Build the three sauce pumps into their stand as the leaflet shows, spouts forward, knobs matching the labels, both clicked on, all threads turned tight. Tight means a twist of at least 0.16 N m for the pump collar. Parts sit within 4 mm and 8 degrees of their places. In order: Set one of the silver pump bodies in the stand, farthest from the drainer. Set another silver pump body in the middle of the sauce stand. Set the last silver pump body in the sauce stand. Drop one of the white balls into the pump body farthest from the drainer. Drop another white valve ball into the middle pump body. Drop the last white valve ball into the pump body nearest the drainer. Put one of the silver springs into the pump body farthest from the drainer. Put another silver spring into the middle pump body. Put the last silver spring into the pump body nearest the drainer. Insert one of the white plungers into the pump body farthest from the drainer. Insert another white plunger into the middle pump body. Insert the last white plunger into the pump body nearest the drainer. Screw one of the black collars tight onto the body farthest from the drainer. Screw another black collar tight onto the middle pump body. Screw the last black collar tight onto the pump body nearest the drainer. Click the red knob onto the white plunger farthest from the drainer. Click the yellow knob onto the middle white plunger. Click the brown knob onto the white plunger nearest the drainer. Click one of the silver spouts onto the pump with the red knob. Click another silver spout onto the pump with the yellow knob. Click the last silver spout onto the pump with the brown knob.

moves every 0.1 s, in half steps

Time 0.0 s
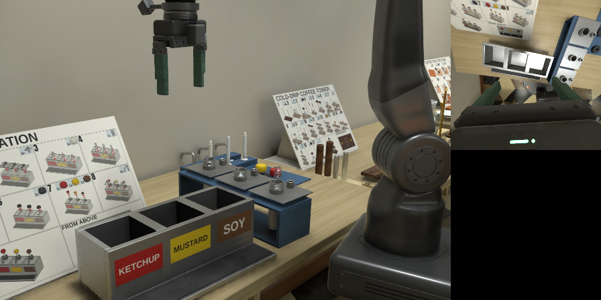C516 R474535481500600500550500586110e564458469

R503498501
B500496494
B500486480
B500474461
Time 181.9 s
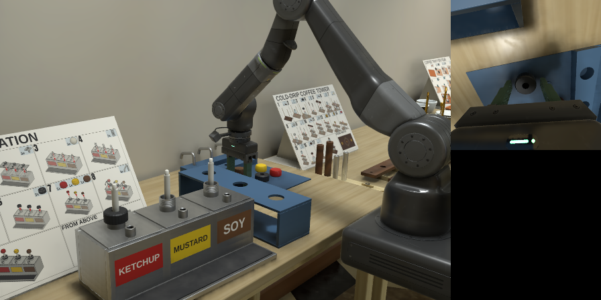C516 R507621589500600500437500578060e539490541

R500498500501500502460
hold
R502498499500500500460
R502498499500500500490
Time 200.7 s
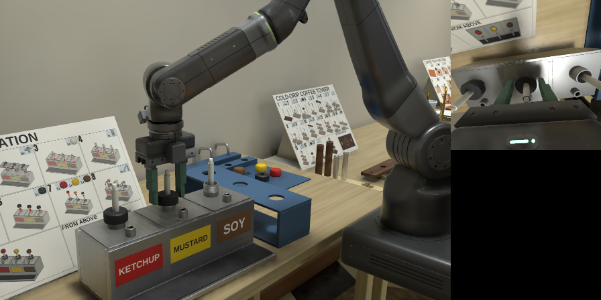C516 R467589474500600500569500572053e541475476

R501498502500390500500
R501498502500390500500
R503498500500390500500
R503500500500388500500
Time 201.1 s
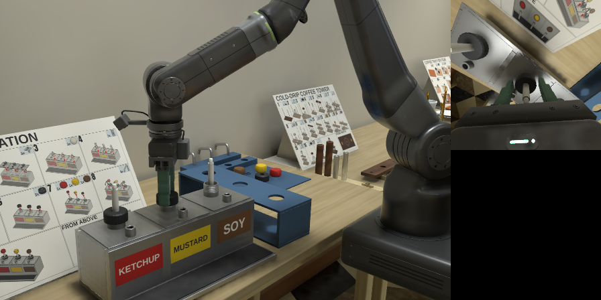C516 R467589475500600500505500600053e541475476

R503500500500388500500
R501498502500390500500
R503498500500390500500
R502498499501390502500
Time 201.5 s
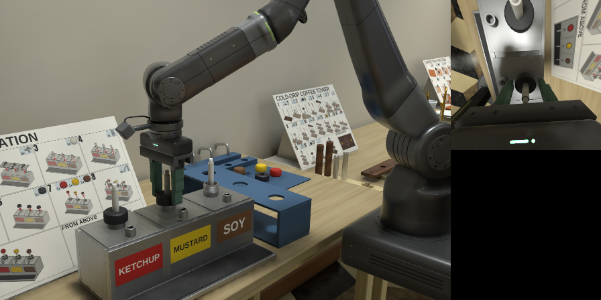C516 R467589475500600500423500564053e541475477

R502498499501388502500
R501498502500388500500
R501498502500390500500
R503500500500390500500
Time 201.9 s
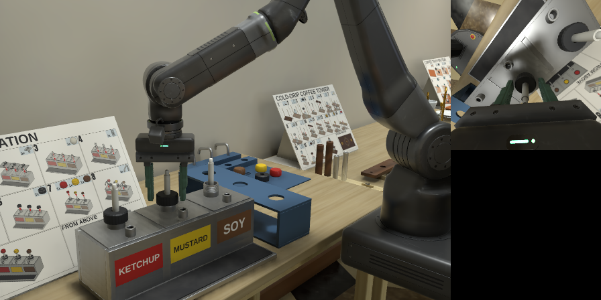C516 R466589475500600500401500487053e541475476

R503498500500390500500
R503498500500390500500
R501498502501388502500
R503500500501388502500
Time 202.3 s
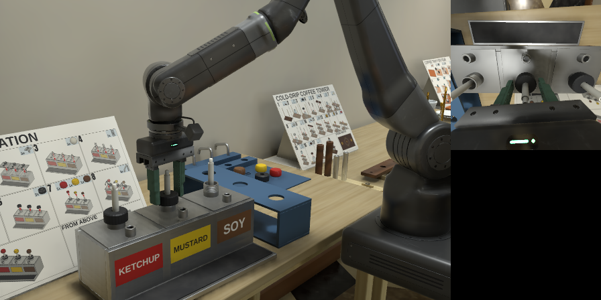C516 R467589475500600500442500419053e541475476

R503498500500390500500
R501498502500414500500
R501498502500458500500
hold
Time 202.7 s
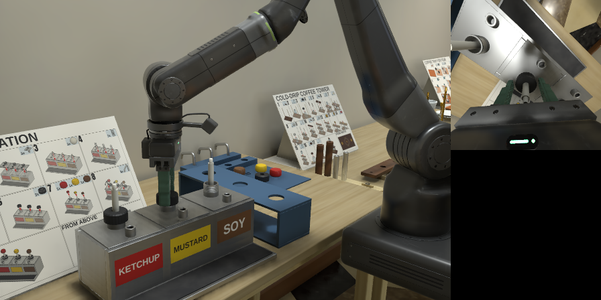C516 R467589475500600500498500400053e541475476

hold
R503500500500500500485
hold
hold
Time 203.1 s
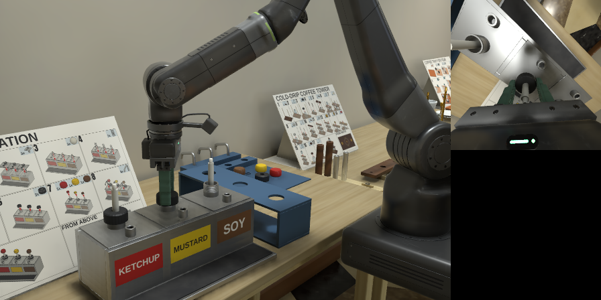C516 R467589475500600500498500400043e541475476

hold
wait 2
R500498500500524500500
R500500500500568500500
R501500502498600501500
